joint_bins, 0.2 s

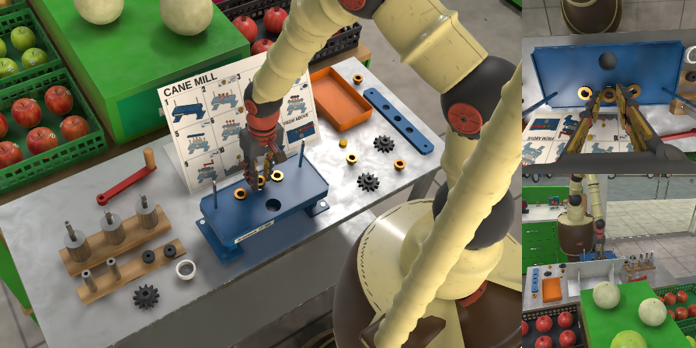R joints -14 17 40 102 0 22 15, 485 113 138, 0 0 -100, 3 100 0, 30. Torso joints 310. Base. Camera -171 591 1233, 48 -36 -80, -56 -83 3

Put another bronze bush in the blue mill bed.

128 129 129 127 128 127 128 2 128 128 128 128
